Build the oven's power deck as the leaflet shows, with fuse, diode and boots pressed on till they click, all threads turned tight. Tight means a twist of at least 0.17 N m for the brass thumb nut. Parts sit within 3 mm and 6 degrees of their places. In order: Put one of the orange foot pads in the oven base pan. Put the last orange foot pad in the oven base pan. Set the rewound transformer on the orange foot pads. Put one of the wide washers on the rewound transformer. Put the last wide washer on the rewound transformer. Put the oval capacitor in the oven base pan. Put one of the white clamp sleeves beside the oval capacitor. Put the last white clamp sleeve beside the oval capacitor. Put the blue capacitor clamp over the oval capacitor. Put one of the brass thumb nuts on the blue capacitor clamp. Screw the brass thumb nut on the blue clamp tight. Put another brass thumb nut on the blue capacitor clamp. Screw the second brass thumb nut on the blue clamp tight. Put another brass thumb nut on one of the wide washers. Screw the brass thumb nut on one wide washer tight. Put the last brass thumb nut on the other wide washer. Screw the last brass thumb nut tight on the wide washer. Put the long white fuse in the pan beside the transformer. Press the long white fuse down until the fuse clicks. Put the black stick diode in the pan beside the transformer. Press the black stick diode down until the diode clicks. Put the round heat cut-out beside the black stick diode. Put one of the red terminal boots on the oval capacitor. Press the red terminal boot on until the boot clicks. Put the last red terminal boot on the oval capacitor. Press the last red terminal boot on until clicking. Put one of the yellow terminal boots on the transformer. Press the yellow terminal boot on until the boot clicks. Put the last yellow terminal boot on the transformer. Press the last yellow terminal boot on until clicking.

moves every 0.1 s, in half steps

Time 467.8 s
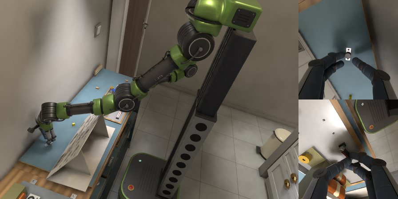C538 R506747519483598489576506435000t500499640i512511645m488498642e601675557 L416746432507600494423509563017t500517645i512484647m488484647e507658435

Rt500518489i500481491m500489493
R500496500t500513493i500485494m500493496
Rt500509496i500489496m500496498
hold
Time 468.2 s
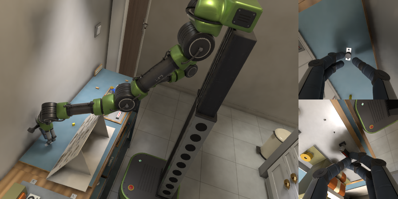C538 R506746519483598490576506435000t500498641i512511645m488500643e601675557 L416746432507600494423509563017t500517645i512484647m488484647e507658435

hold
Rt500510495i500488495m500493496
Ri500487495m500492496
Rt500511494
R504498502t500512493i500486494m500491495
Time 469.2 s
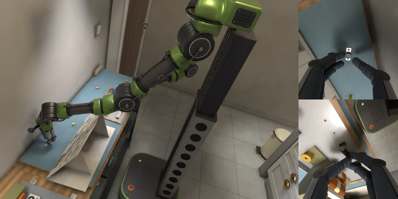C538 R507746520483598489575506435000t500498641i512511645m488500644e602675557 L416746432507600494423509563017t500517645i512484647m488484647e507658435

R522498532492504510500
R528500544490504514500
R532500552490506518500
R536502556490508520500
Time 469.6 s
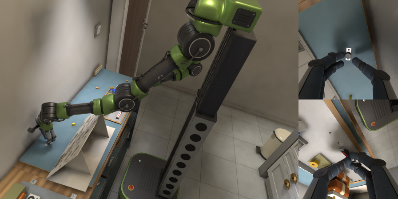C538 R510746526475596485573508432000t500498641i512511645m488500644e610673561 L416746432507600494423509563017t500517645i512484647m488484647e507658435

R534502552490508518500
R530504544490506516500
R520508530
R512512518
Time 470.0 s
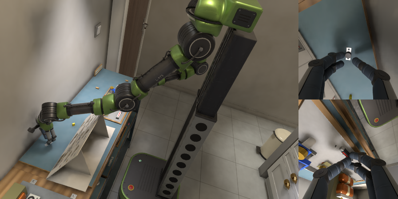C538 R514746532468593481570510430000t500498641i512511645m488500644e619670563 L416746432507600494422509563017t500517645i512484647m488484647e507658435

R506512508
R504512502
R502510500
R502508500
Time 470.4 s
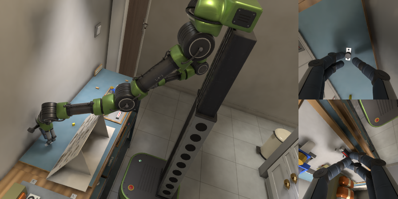C538 R514748533467593481570511430000t500498641i512511645m488500644e620669563 L416746432507600494423509563017t500517645i512484647m488484647e507658435

hold
Rt500509495i500489496m500493496
Rt500503499i500496499m500498499
Rt500499500i500501500m500501500
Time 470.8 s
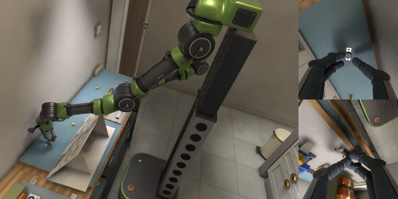C538 R514748533467593481570511430000t500498642i512511645m488501644e620670562 L416746432507600494423509563017t500517645i512484647m488484647e507658435

Rt500498500i500503500m500502500
Rt500497500i500504501m500503500
Rt500496500i500506501m500504500
Rt500491502i500508501m500510501
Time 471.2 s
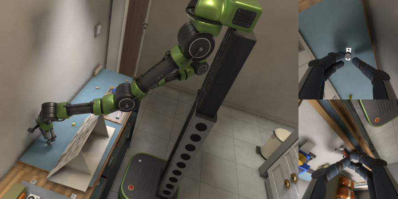C538 R514748533467593481570511430000t500495641i512512644m488504644e620670562 L416746432507600494423509563017t500517645i512484647m488484647e507658435

Rt500490504i500510502m500511502
Rt500491504i500512503m500509502
R504502500i500513504
Rt500496501i500514504m500503501
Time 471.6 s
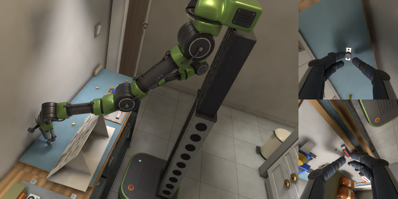C538 R514748533467593481570511430011t500485645i512513644m488514646e620670562 L416746432507600494423509563017t500517645i512484647m488484647e507658435

Ri500515504
Ri500516504
R506500500i500517505m500501500
R506498500i500518505
R506494500i500519505
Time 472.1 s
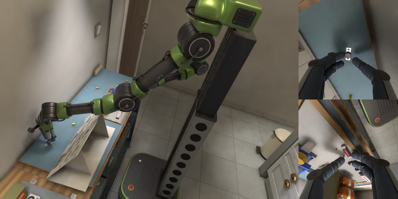C538 R514748533467593481570511430015t500483645i512517645m488515646e620669562 L416746432507600494423509563017t500517645i512484647m488484647e507658435

R504490498i500518504
R504482498i500516504
R502476498
R502478500i500495499
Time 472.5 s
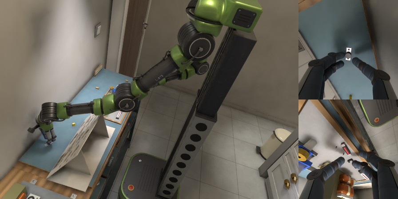C538 R514746533467593481570511430023t500483645i512533650m488515646e621669563 L416746432507600494422509563017t500517645i512484647m488484647e507658435

Ri500485497
Ri500484497
hold
Ri500495499
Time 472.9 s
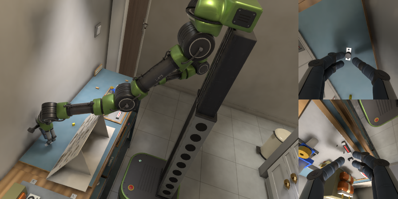C538 R514744533467593481570511430016t500483645i512517647m488515646e621669563 L416746432507600494423509563017t500517645i512484647m488484647e507658435

hold
hold
R502498502504496498500i500499500
R502498504508492494500
R502498506514484488500
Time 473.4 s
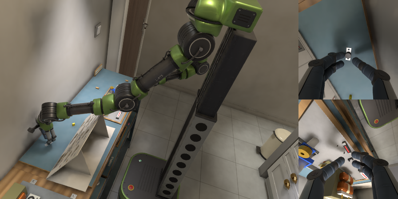C538 R514744533469593483572511431015t500483645i512516646m488515646e621669563 L416746432507600494423509563017t500517645i512484647m488484647e507658435

R504500510520476480500
R504500512526468472500
R506500514528462466500
R504498512526460466500
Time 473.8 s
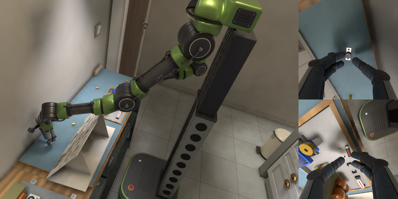C538 R515745535485598491583508445015t500483645i512516646m488515646e618671560 L416746432507600494423509563017t500517645i512484647m488484647e507658435

R504498510522464470500
R504498508516472476500
R504500506512480482500
hold
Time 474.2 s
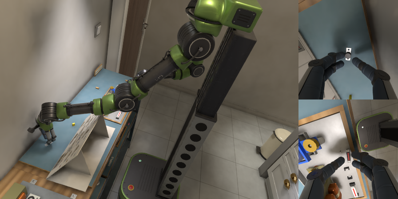C538 R516745536499600499591501459015t500483645i512516646m488515646e613672558 L416746432507600494423509563017t500517645i512484647m488484647e507658435

hold
hold
hold
hold
R502510502
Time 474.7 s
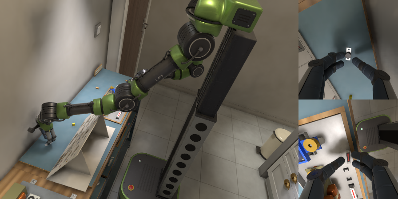C538 R516745536500600500592500460015t500483645i512516646m488515646e612673557 L416746432507600494423509563017t500517645i512484647m488484647e507658435

R504520504
R504526504
R504524502
R502520502
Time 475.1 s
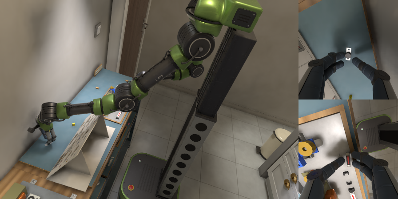C538 R516748537500600500592500460015t500483645i512516646m488515646e612673557 L416746432507600494423509563017t500517645i512484647m488484647e507658435

R502514500
R502510500
hold
hold
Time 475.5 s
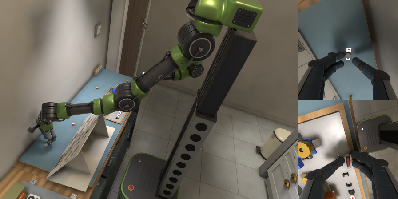C538 R516749537500600500592500460014t500483645i512515646m488515646e612673557 L417746432507600494423509563017t500517645i512484647m488484647e507658435

Rt500504500i500497501m500497501
hold
Rt500505500i500496500m500496500
Rt500505500i500495500m500495500
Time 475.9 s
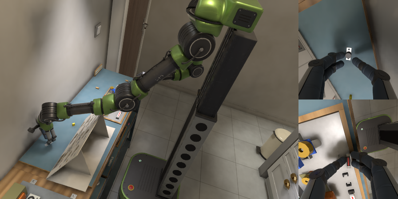C538 R516749537500600500592500460008t500488645i512514647m488513647e612673557 L417746432507600494423509563017t500517645i512484647m488484647e507658435

Rt500505500i500495500m500495500
Rt500505500i500495500m500495500
Rt500499500i500494500m500499500
Ri500493499
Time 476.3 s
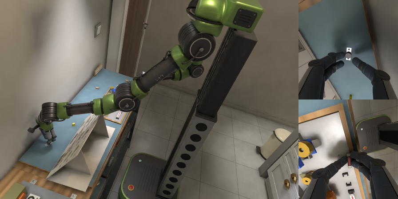C538 R516749537500600500592499460006t500489646i512513648m488513647e612673557 L417746432507600494422509563017t500517645i512484647m488484647e506658435

Rm500499499
Ri500492499
hold
hold
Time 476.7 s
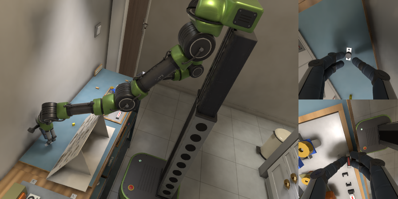C538 R517749537501600500592499460007t500488646i512512648m488512647e611673557 L417746432507600494422509563017t500517645i512484647m488484647e506658435

Ri500492499
Rt500501500i500496499
Rt500504498i500494497m500497499
Rt500506498i500492497m500496499
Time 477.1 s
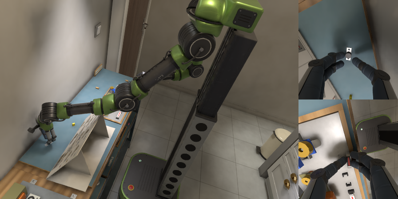C538 R516749537501600500592499460006t500489646i512513648m488512647e611673557 L417746432507600494422509563017t500517645i512484647m488484647e506658435

hold
Ri500493498
Rm500496498
R500506502
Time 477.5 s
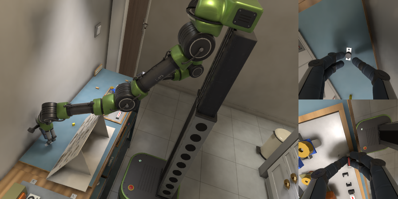C538 R516749537501600500592499460004t500490645i512512647m488511646e611673557 L417746432507600494422509563017t500517645i512484647m488484647e506658435

hold
hold
R500496502
R498486500
R494470490500494502500
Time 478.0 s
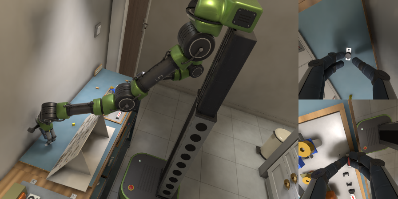C538 R516749537500600500592500460003t500490645i512510647m488511646e611673557 L416746432507600494422509563017t500517645i512484647m488484647e506658435

R488460474500488500500
R476462448500482500500i500496499m500498500
R464472430500476500500m500499500
R460492428500478500500t500501502i500498502m500499502
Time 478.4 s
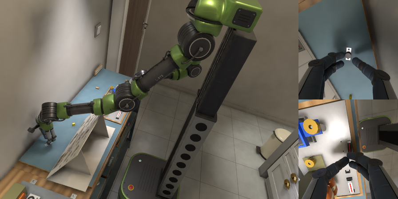C538 R512743529500600500595500469000t500494644i512505645m488508645e608674557 L417746432507600494422509563017t500517645i512484647m488484647e507658435

R464510442500480500500m500498502
R476522464t500501501i500499501m500498501
R488524482m500499500
R496518492t500504498i500496498m500497499
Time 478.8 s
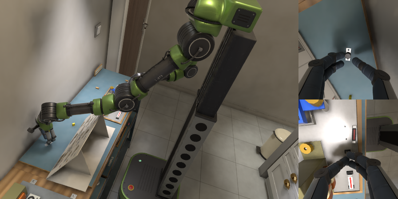C538 R508746523500600500597500476000t500494646i512505647m488506647e602675556 L416746432507600494423509563017t500517645i512484647m488484647e507658435

R502510498t500505498m500497499
Rt500505498i500495498
Rt500502499i500498499m500499499
R502498500
hold
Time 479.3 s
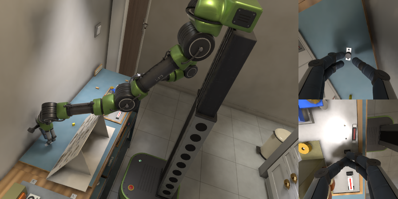C538 R508747523500600500597500476000t500495645i512504647m488506646e601675555 L416746432507600494423509563017t500517645i512484647m488484647e507658435

Rt500503499i500497499
hold
R504498504t500502499i500498499
R510492512500502500500t500496500i500503500m500503500
R518490526500504500500t500490500i500509500m500508500
R530488544500508500500t500488501i500511500m500509501
